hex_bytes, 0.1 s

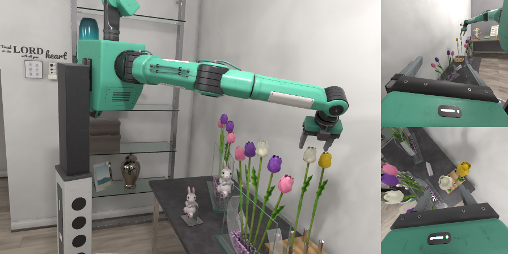R 457 264 982, 8 84 54, 99 0 -15, 72. L -301 68 1886, 82 7 -57, -55 41 -73, 110. Base. Camera 1528, 2 23 97, 100 -8 0

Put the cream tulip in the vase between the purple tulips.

7F880289180080080057E800800800800800800000800800800
